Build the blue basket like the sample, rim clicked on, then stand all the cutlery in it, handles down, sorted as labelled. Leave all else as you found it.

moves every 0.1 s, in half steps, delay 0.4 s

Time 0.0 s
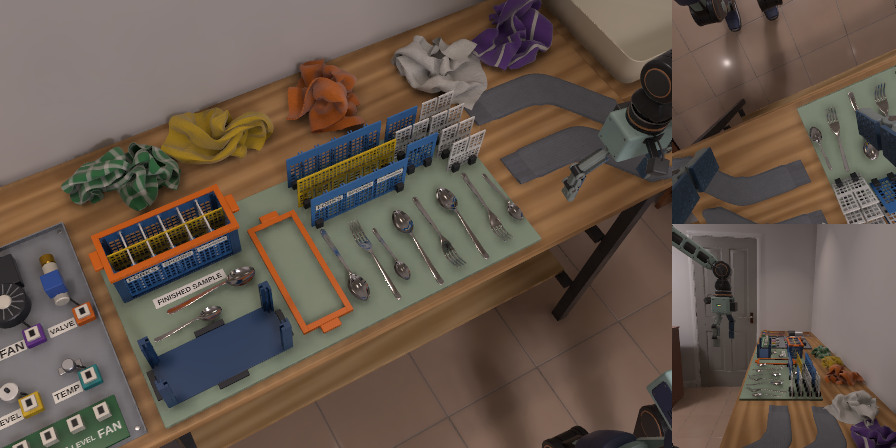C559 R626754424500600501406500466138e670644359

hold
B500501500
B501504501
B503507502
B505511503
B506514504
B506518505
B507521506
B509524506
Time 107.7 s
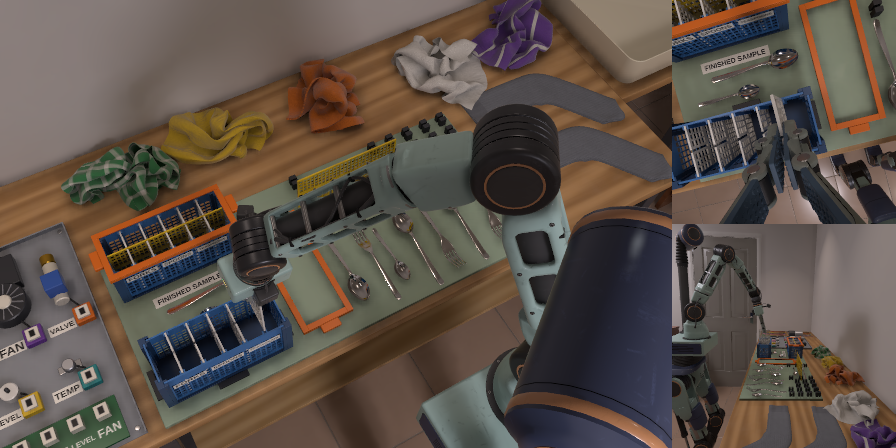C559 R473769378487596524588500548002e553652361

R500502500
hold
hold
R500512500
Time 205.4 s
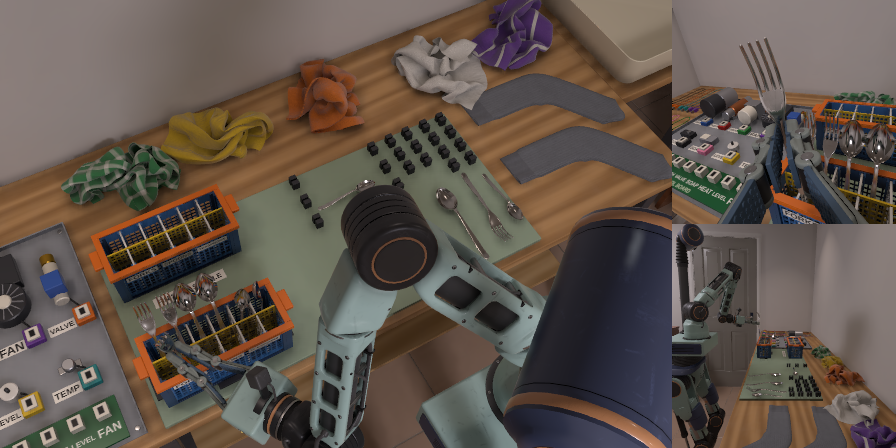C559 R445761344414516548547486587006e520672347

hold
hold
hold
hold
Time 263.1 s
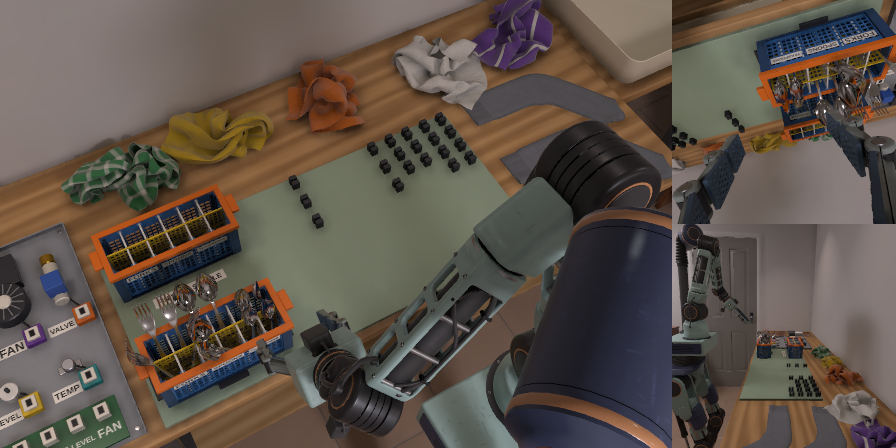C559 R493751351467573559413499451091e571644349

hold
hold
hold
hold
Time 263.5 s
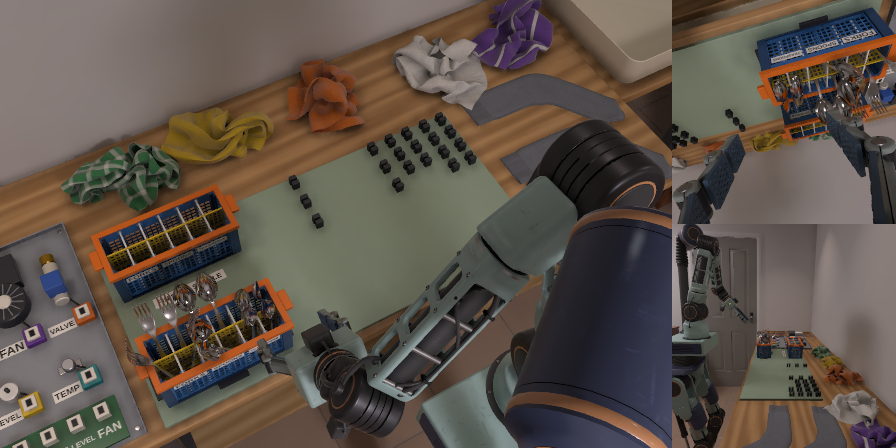C559 R493750351467573559413500452091e572644349

hold
hold
hold
hold
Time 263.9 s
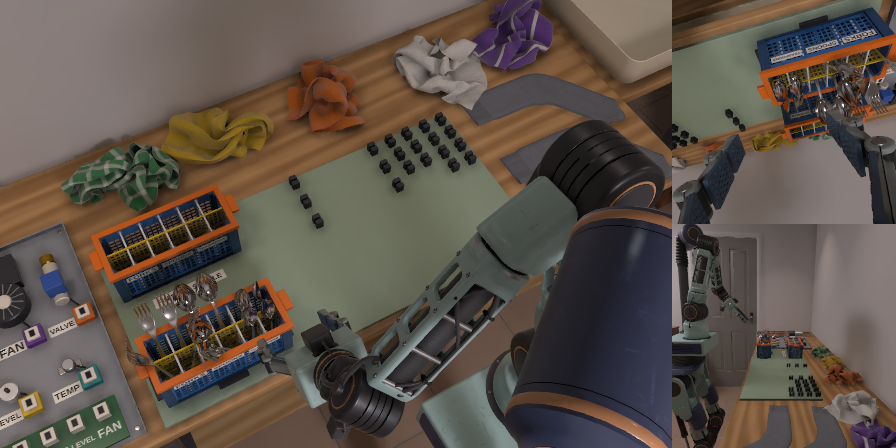C559 R493750351467573559413500452091e572644349

hold
hold
hold
hold
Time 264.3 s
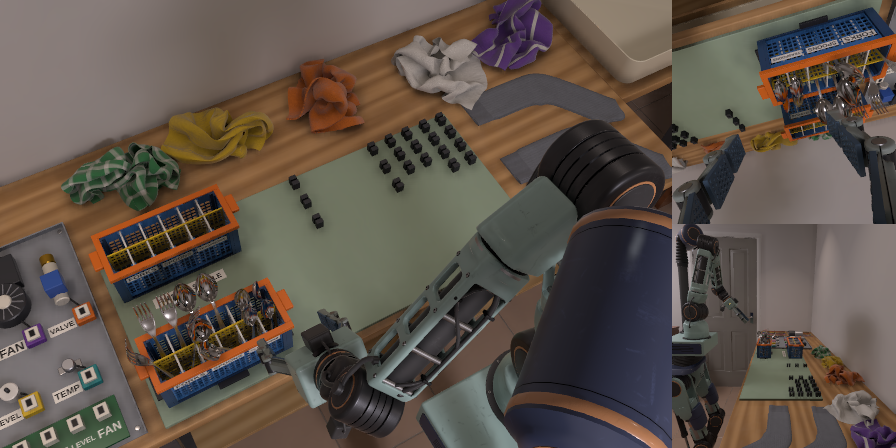C559 R493750351467573559413500452091e572644349

done
